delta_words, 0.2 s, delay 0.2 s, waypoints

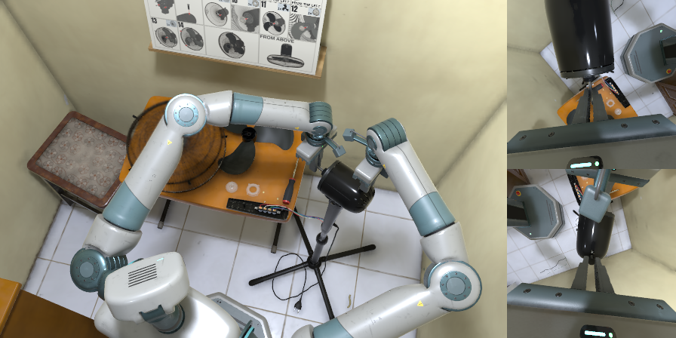R 278 1167 515, 3 100 -1, 67 -1 75, 15. L 151 1280 630, 5 100 -3, -67 1 -75, 7. Base. Camera 2259, -3 90 44, 100 3 0

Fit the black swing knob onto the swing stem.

R left 5 down 2 away 5 tipaway 1 ccw 1 tipleft 1 close 15 L right 0 tipaway 0 close 7 B500500500
